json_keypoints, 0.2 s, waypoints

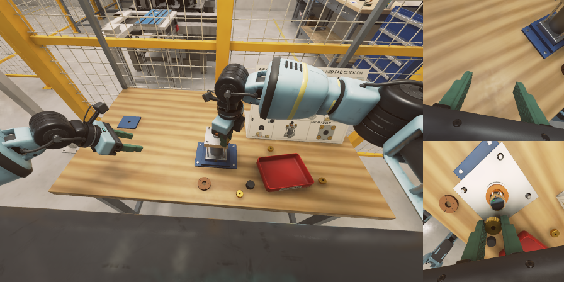R 466 -26 145, 0 0 -100, 88 -47 0, 23. L 455 294 125, 45 -45 -77, -71 -71 0, 64. Base. Camera 134 4 558, 62 4 -78, 6 -100 0
{"right": {"points": [466.3, -25.9, 264.9, 446.9, -16.3, 144.9, 485.2, -36.6, 144.9]}, "left": {"points": [401.1, 348.8, 217.3, 425.3, 264.5, 125.2, 485.0, 324.0, 125.0]}, "base": [0.0, 0.0, 0.000]}

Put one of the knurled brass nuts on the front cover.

{"right": {"points": [467.0, -24.9, 264.9, 461.2, -16.9, 144.9, 472.8, -33.8, 145.0]}, "left": {"points": [401.6, 349.1, 217.2, 425.8, 264.8, 125.1, 485.5, 324.3, 124.9]}}
